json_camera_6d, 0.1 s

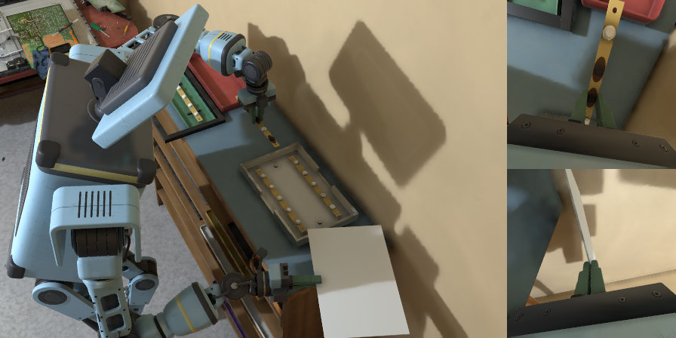R 160 284 1500, 100 -5 4, -1 -68 -74, 2. L 10 -163 1896, -1 68 73, 88 -34 33, 17. Camera 1364, 2 -68 -74
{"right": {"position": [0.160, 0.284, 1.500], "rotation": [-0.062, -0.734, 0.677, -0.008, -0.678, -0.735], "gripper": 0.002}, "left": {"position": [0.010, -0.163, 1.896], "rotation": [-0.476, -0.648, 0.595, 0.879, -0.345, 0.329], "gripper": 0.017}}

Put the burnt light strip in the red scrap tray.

{"right": {"position": [0.160, 0.283, 1.499], "rotation": [-0.062, -0.734, 0.676, -0.014, -0.677, -0.736], "gripper": 0.000}, "left": {"position": [-0.013, -0.198, 1.928], "rotation": [-0.477, -0.649, 0.593, 0.879, -0.344, 0.330], "gripper": 0.000}}
